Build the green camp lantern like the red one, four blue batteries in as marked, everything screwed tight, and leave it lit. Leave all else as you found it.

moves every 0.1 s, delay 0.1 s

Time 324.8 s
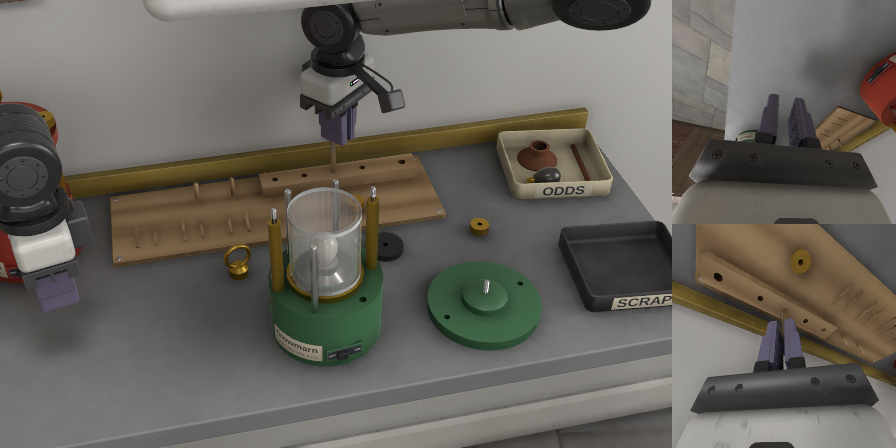C540 R498674503500600500439500421006e567598469 L424665418500600501459499591016e364571388

R500488500e506496506
R500474499
R501459493
R502450485
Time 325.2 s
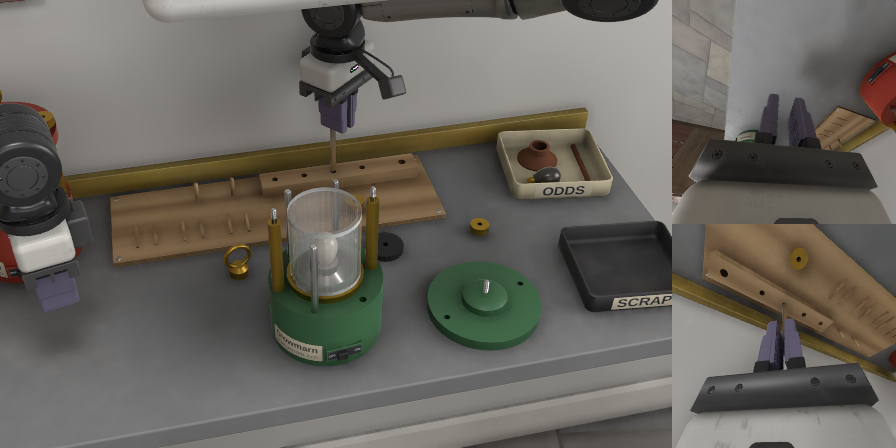C540 R498664502500600500439500421006e571596472 L424665418500600501459499591016e364571388

R503448474
R504450465
R505455457
R505459453500501500500
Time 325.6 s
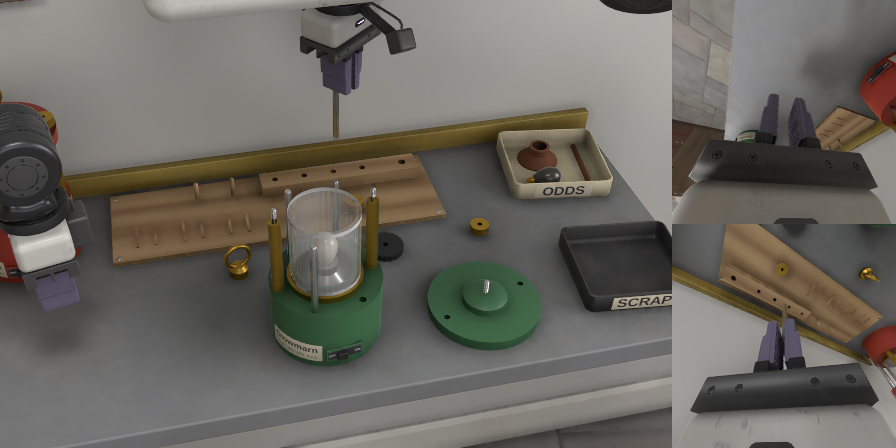C540 R500643488500600501439500421006e580595471 L424665418500600501459499591016e364571388

R506464449
R506469445e506506489
R506474443e502508486
R506477442499501500500e499506490
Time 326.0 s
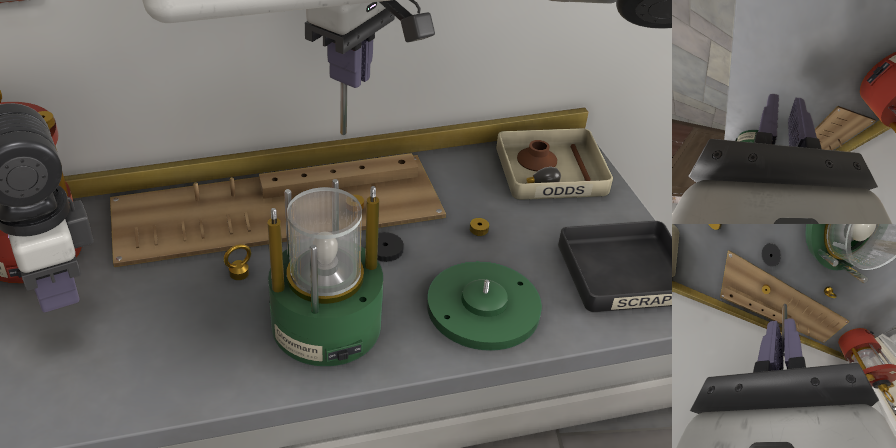C540 R502629466499600501438501421006e583597466 L424665418500600501459499591016e364571388

R506482439e495499503
R507487438e489494514
R507494438e482495516
R506503440e479501507
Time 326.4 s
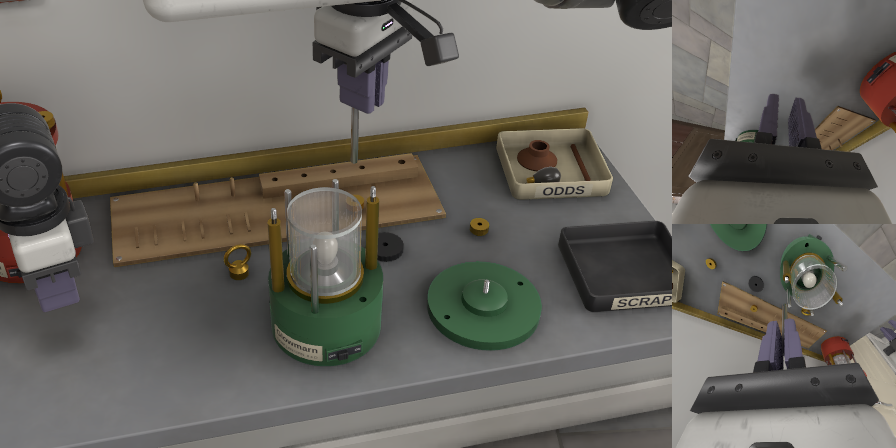C540 R505623440499600501438500422006e579596469 L424665418500600501459499591016e364571388

R505521453e489507493
R503537469e501510484
R502545484e508507486
R501545494e508504490
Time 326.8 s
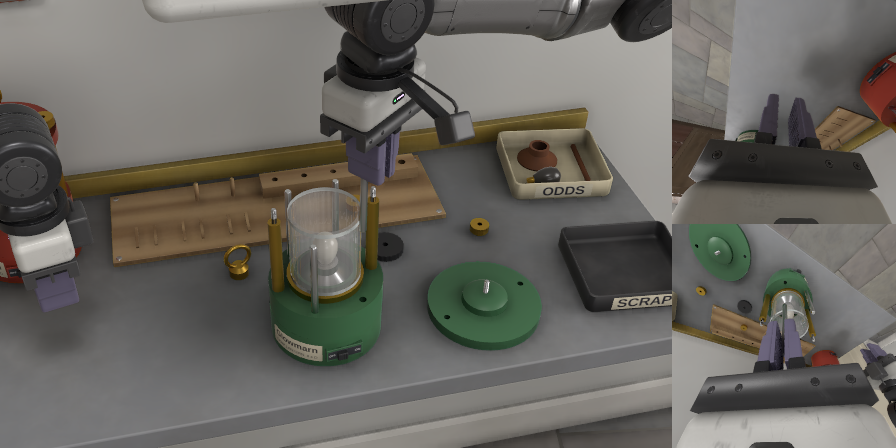C540 R506636425500600500438500422006e577600465 L424665418500600501459499591016e364571388

R500542500e507502493
R500537500e508505488
R500526500
R500516500500501500500
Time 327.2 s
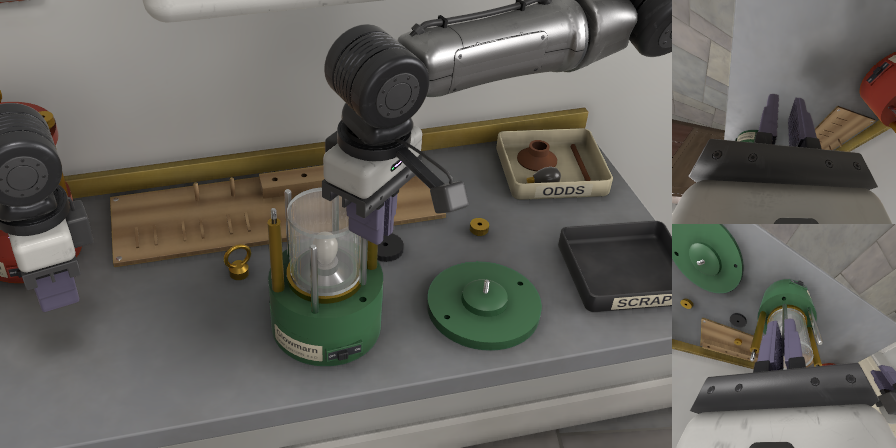C540 R506652425500600500438500422006e580601460 L424665418500600501459499591016e364571388

R500507501
hold
R500500500
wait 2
R500503500
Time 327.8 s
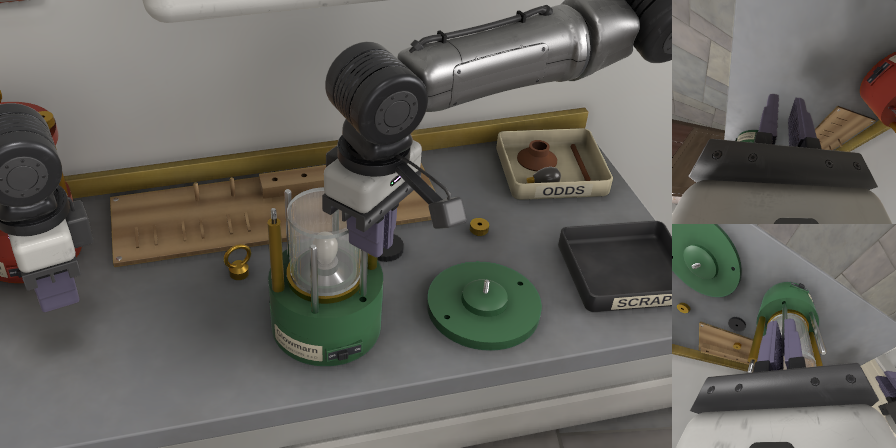C540 R506653425500600500437500422006e580602460 L424665418500600501459499591016e364571388

R501506500
R501507500
R500507500
hold
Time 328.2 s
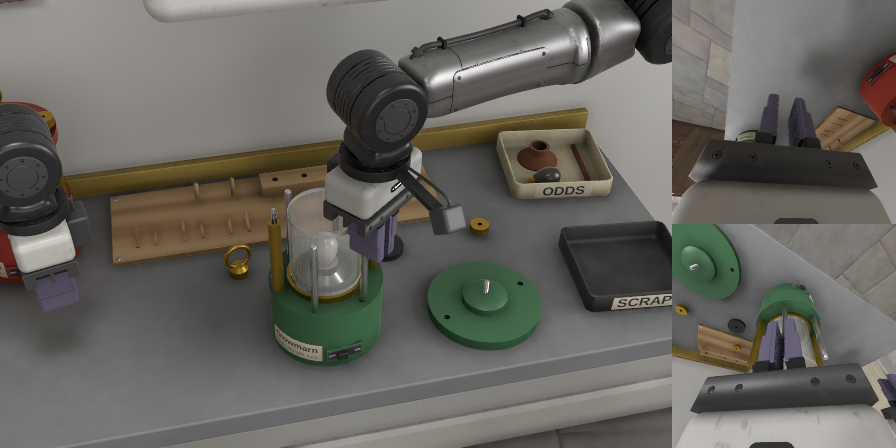C540 R506656425500600500437500422006e580602459 L424665418500600501459499591016e364571388

hold
R500500500
hold
R500501500
R500503500
R500505500
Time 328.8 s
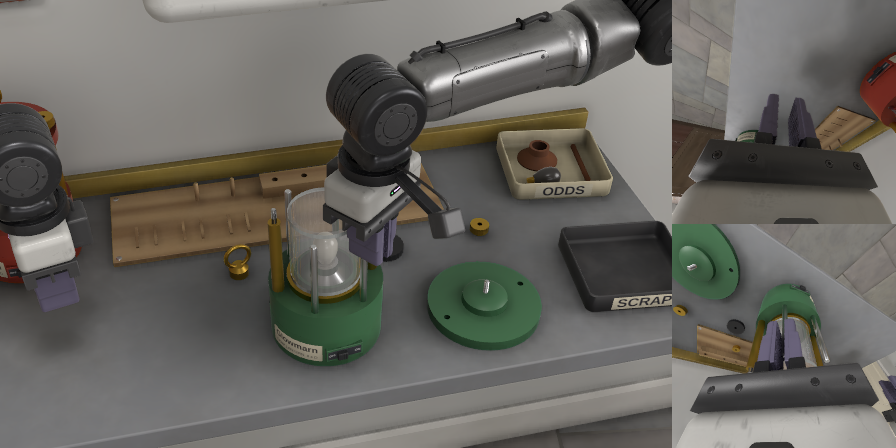C540 R506657425500600500437500422006e580602459 L424665418500600501459499591016e364571388

hold
R500501500
hold
hold
R500500500500500500509
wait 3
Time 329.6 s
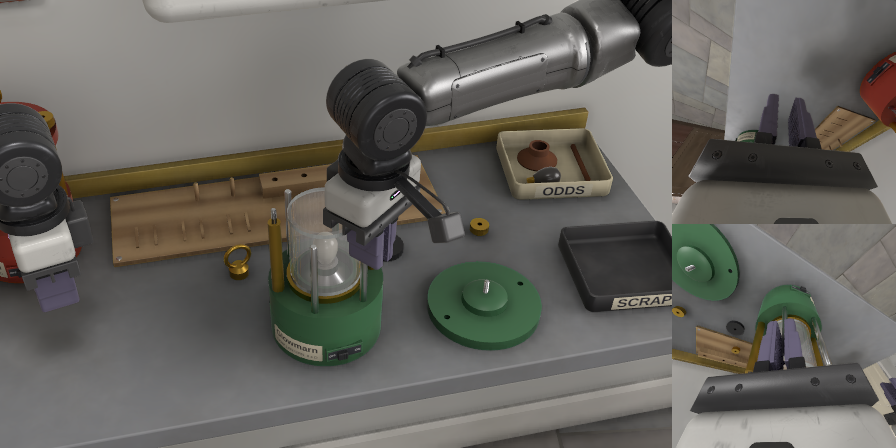C540 R506658425500600500437500422006e580602459 L424665418500600501459499591016e364571388

hold
hold
hold
hold
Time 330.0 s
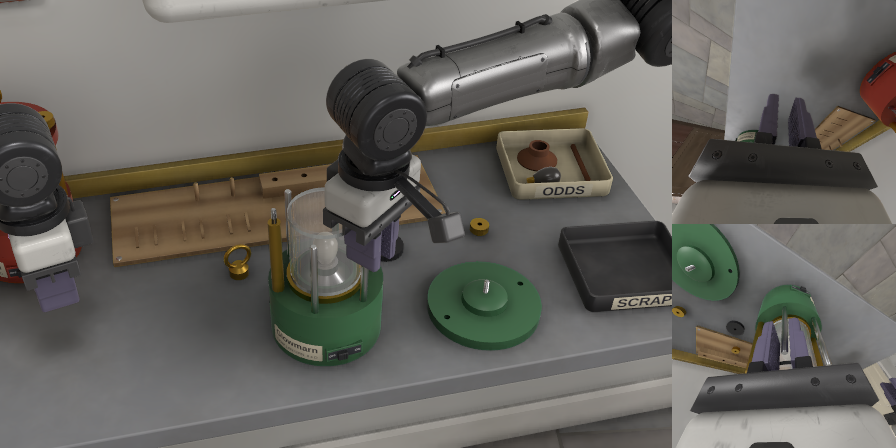C540 R506658425500600500437500422015e580602459 L424665418500600501459499591016e364571388

hold
hold
hold
hold
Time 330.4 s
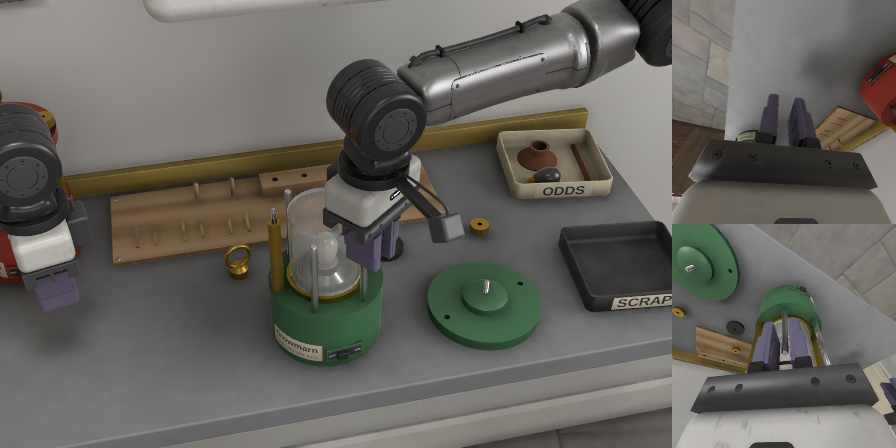C540 R506658425500600500437500422015e580602459 L424665418500600501459499591016e364571388

hold
hold
hold
hold
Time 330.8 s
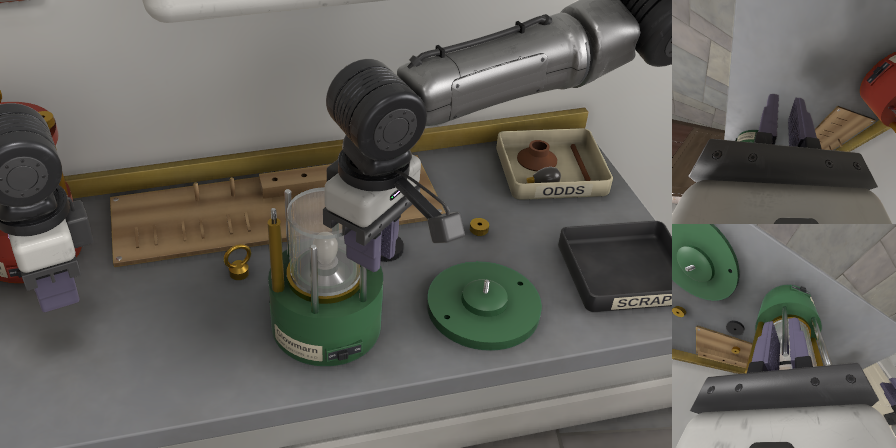C540 R506658425500600500437500422015e580602459 L424665418500600501459499591016e364571388

hold
hold
R500488500
R502476500500499500540
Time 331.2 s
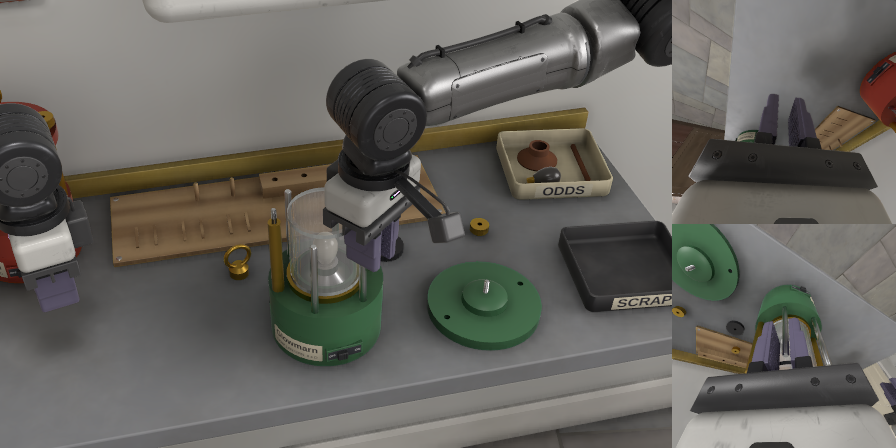C540 R506658425500600500437500422015e581602459 L424665418500600501459499591016e364571388

R507469504500496500540
R516472508500493500540
R528494515500488500540e524480519
R539519519500482500540e533475519
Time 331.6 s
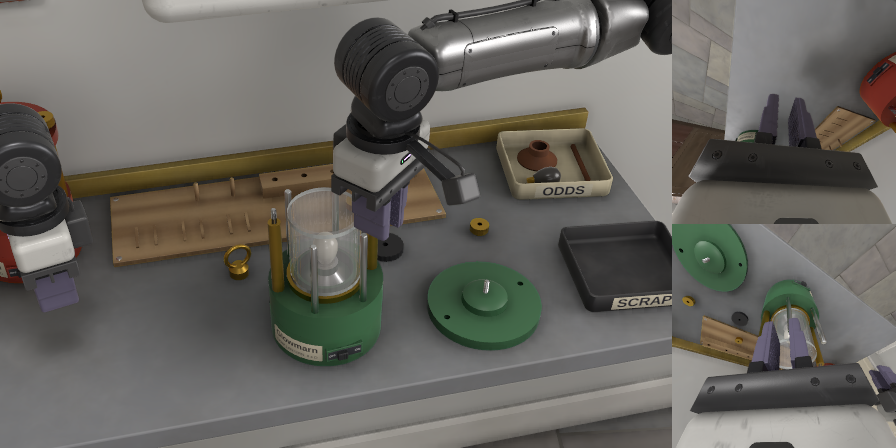C540 R511646427499600500443500418017e587597464 L424665418500600501459499591016e364571388

R543532522500478499540e536473516
R543535521500477500540e532474512
R541536520500478500500e526476510
R540537520500478500500e520481508
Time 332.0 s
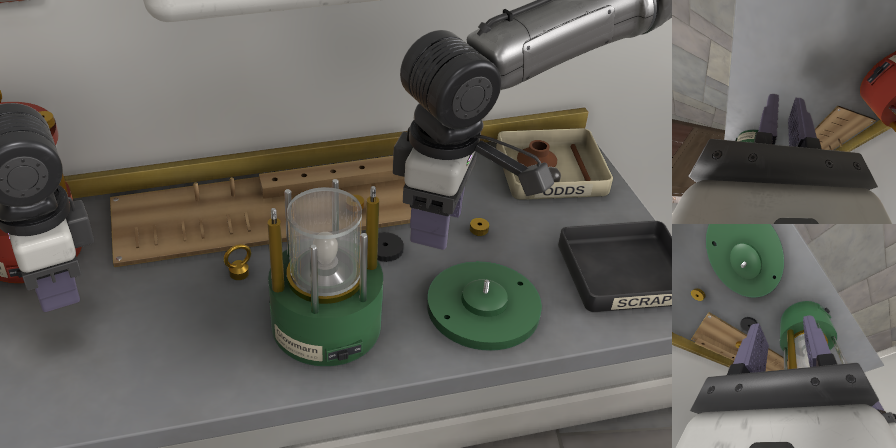C540 R529660436499600500471500404056e600586470 L424665418500600501459499591016e364571388

R533541517500480500500e511489505
R526544513500483500500e502498502
R514539507500490500500e494505499
R505529502500496500500
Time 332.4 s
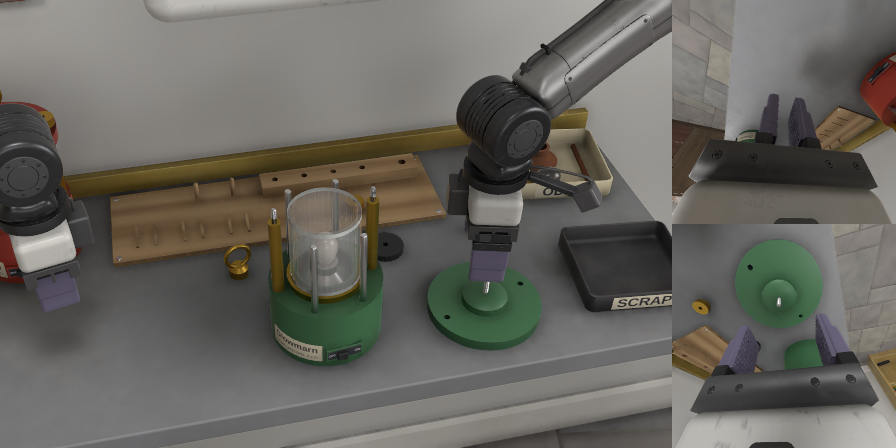C540 R542677443500600500498500400072e602584471 L424665418500600501459499591016e364571388

R500515499
hold
hold
hold
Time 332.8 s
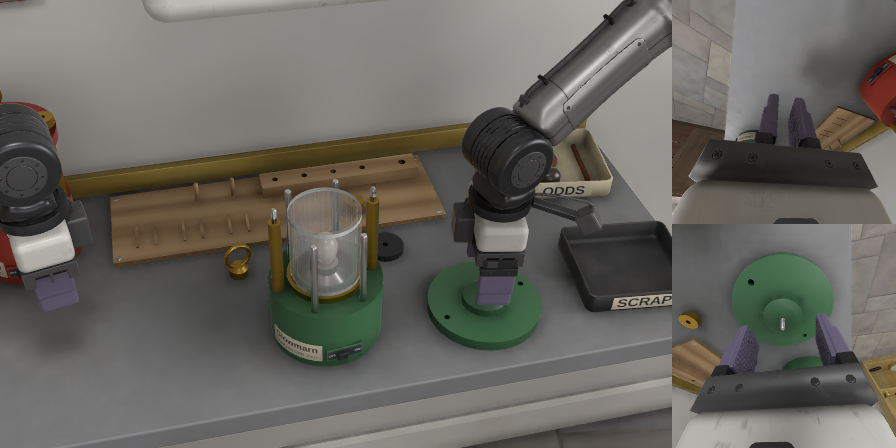C540 R542683443500600500500500400072e600586470 L424665418500600501459499591016e364571388

R500510501
R501520501
R500523500
R500520500
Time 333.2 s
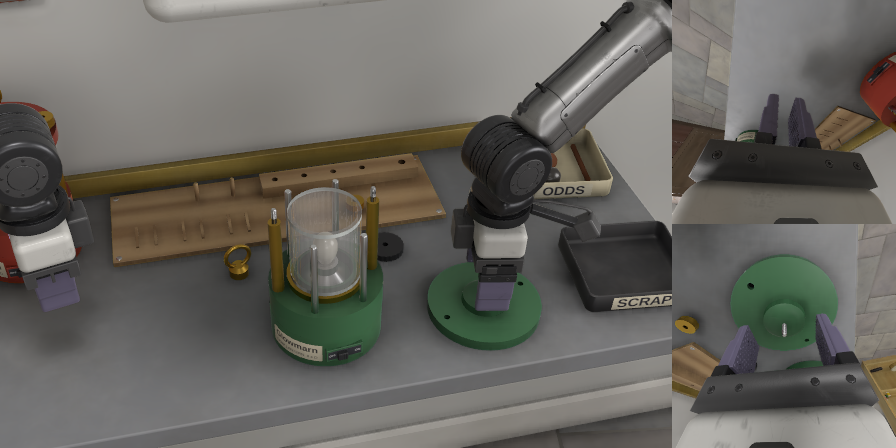C540 R543688443500600500500500400072e598589468 L424665418500600501459499591016e364571388

R500512500
hold
hold
R501499501500500500477
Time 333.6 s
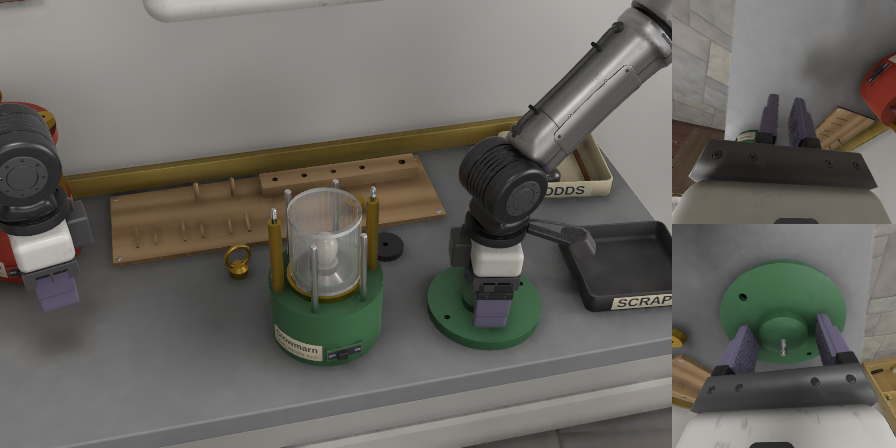C540 R542692443500600500500500400072e597590467 L424665418500600501459499591016e364571388

hold
R500500500
hold
hold
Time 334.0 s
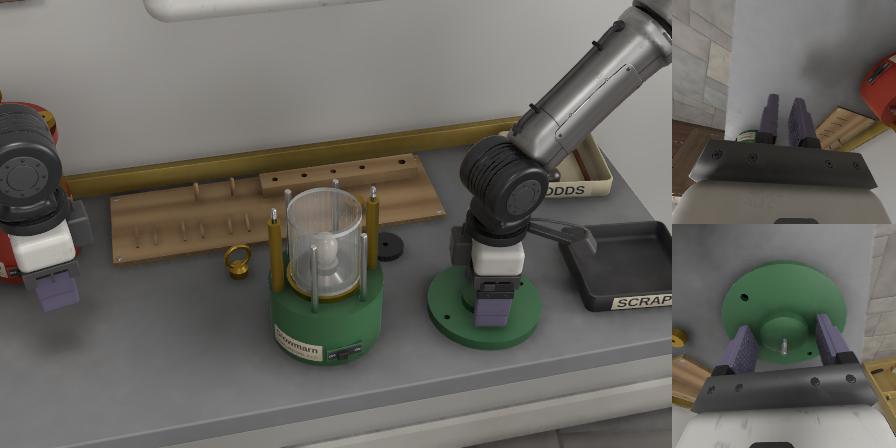C540 R543692443499600500500500400062e597590468 L424665418500600501459499591016e364571388

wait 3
R500500500500500500492
hold
hold
R500487500
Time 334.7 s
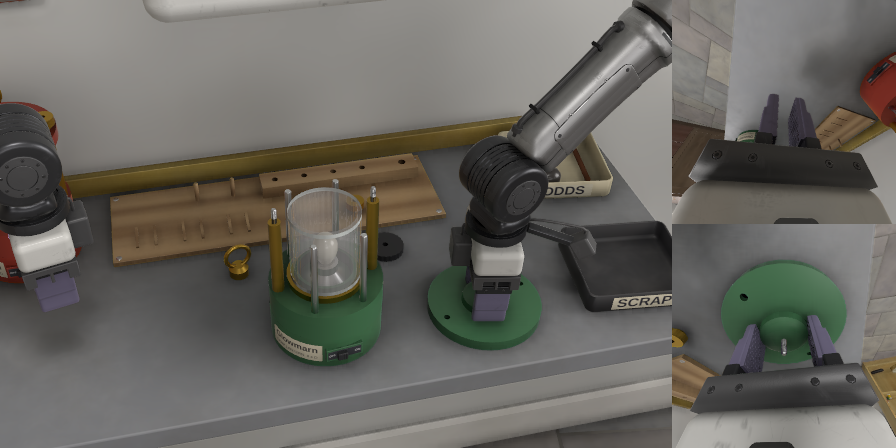C540 R543692443499600500500500400054e597590468 L424665418500600501459499591016e364571388

R500473502e509488509
R498458507500501500500e513480514
R494448512500502500500e514477516
R488444514500503500500e511476517
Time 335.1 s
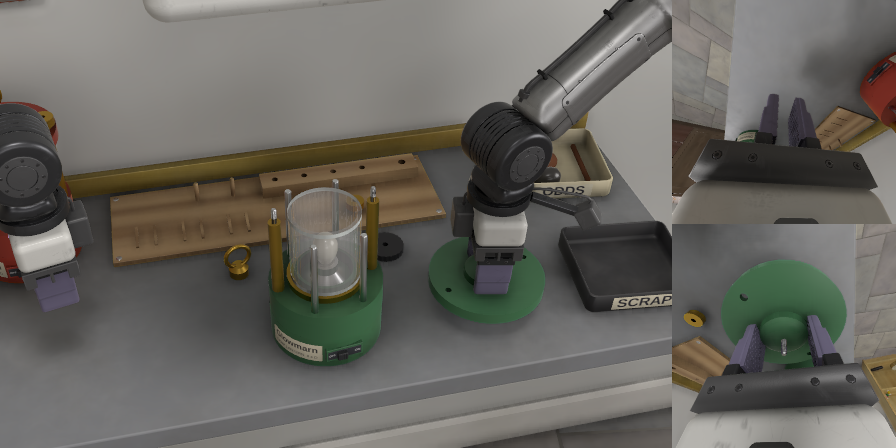C540 R541676445499600500498500400054e602582473 L424665418500600501459499591016e364571388

R483444515500503500500e505479518
R478445515500504500500e498482518
R473447514500504500500e491486519
R467450511500504500500
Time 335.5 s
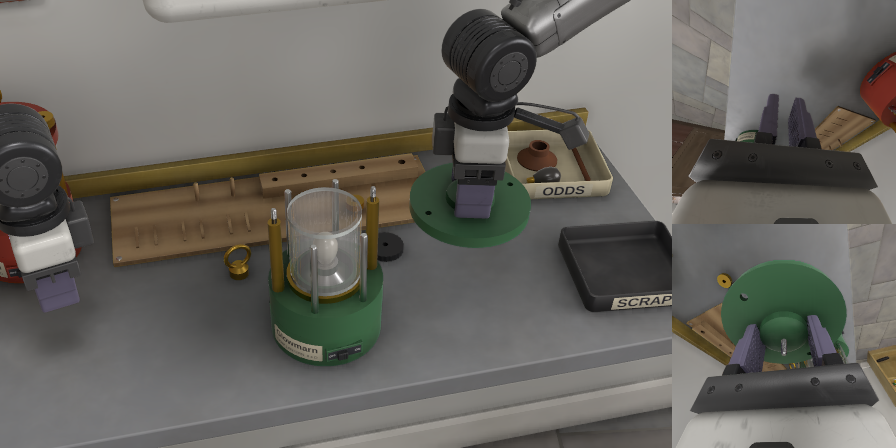C540 R533653452500600500493500400054e602574480 L424665418500600501459499591016e364571388

R461453507500504500500
R456457502500504500500
R453463496500504500500e454507517
R449472487500504500500e445513512
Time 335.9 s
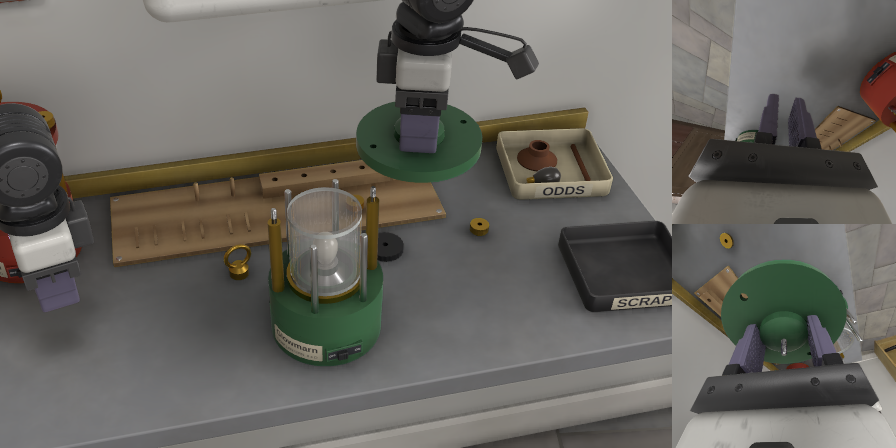C540 R515634453500600500487500401054e588575488 L424665418500600501459499591016e364571388

R449482478499504500500e441519503
R455498467499504501500e445525491
R465513462500503501500
R480524469500502500500
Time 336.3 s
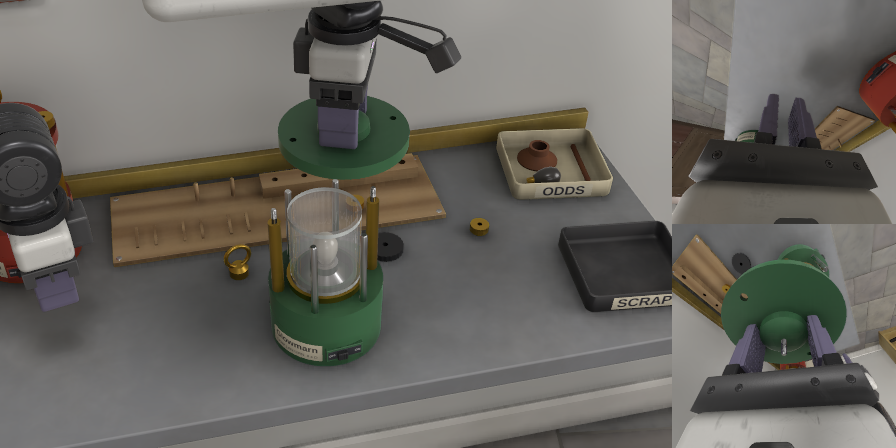C540 R496633441499600500482500402054e565585486 L424665418500600501459499591016e364571388

R492527482500502500500
R500524494
R501518499
R501509500
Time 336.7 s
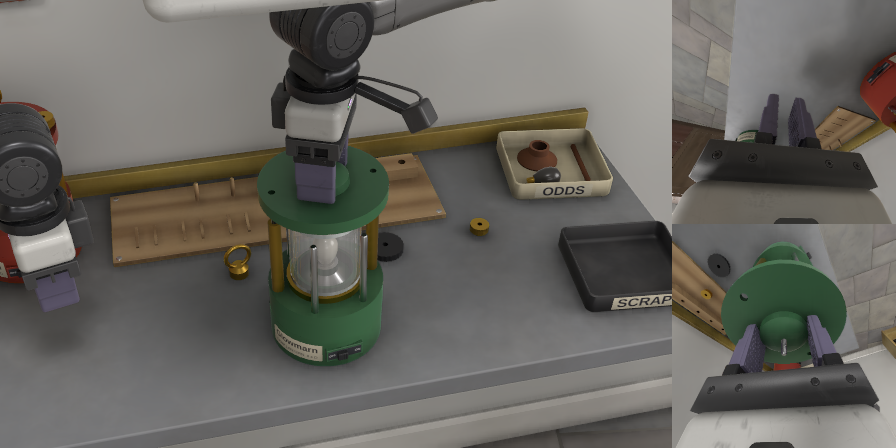C540 R494642436499600500480500402054e563590480 L424665418500600501459499591016e364571388

hold
hold
R500500501
hold
R500503500
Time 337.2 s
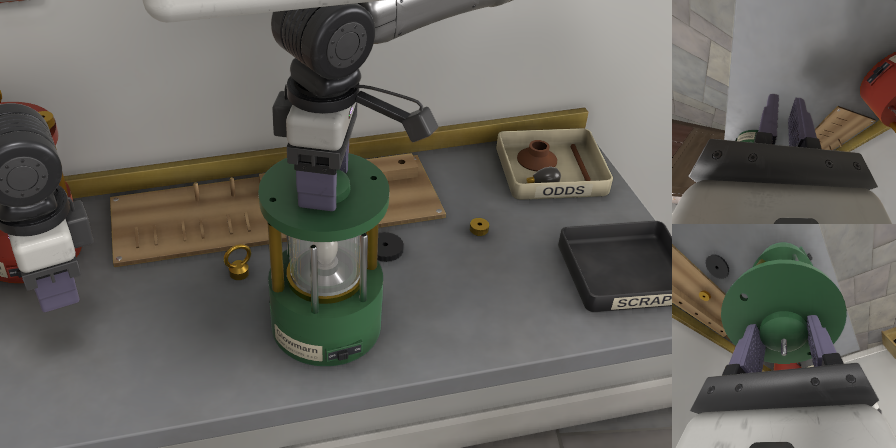C540 R494643436499600500480500402054e563590480 L424665418500600501459499591016e364571388

R500505500
R501506500
R500506500
R500504500
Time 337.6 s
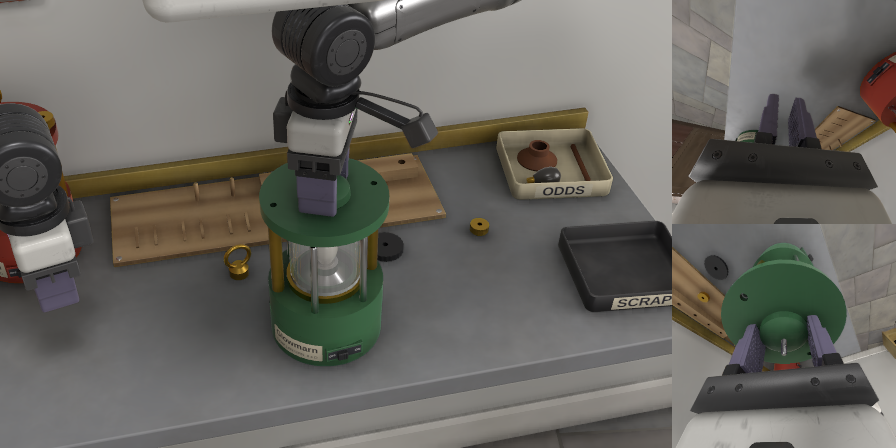C540 R494646436499600500480500402054e563591479 L424665418500600501459499591016e364571388

hold
hold
R500502500
R499505500
R499507500
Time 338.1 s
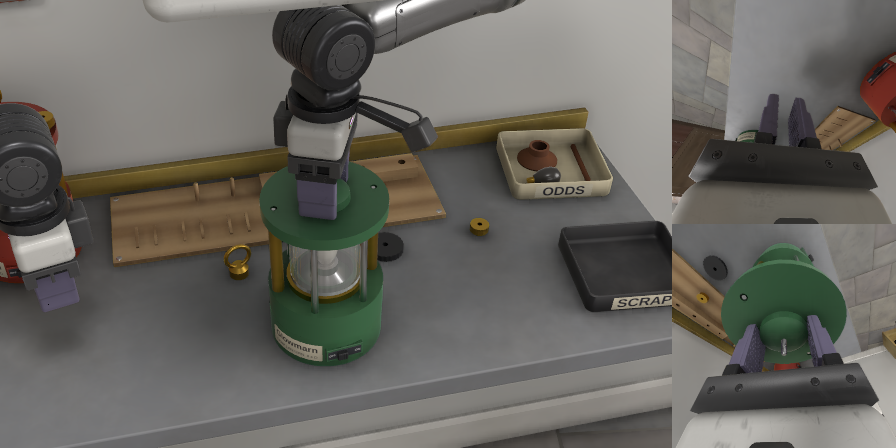C540 R494647436499600500480500402054e563591479 L424665418500600501459499591016e364571388

R500506500
hold
R500501500
hold
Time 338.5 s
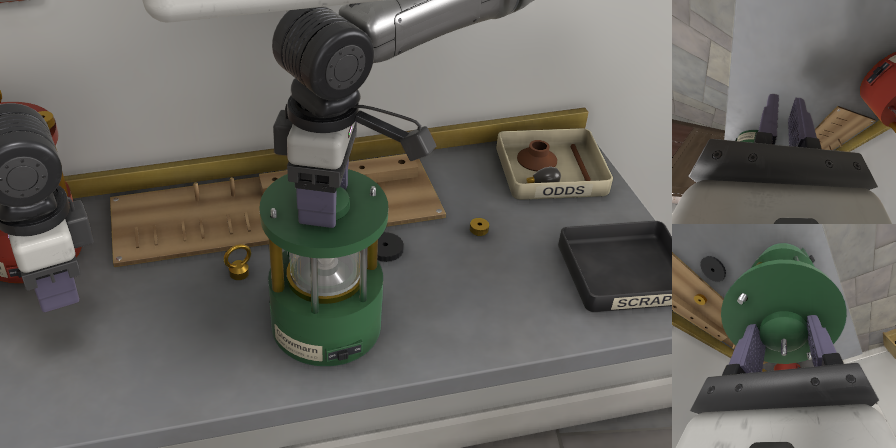C540 R494649436499600500480500402054e563592478 L424665418500600501459499591016e364571388

hold
R500501500
R500502500
hold
hold
